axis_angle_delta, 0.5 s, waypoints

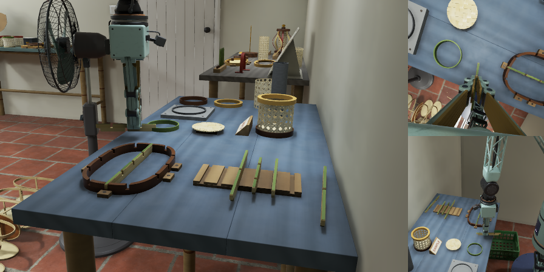R 481 206 52, 0 0 -100, 25 -97 0, 5. Camera 856 -691 310, -19 93 -30, 98 21 2

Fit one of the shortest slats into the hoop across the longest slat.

position: 7.2 -10.5 1.8; rotation: 0.00 0.04 -1.00 10.6; gripper: 0.0
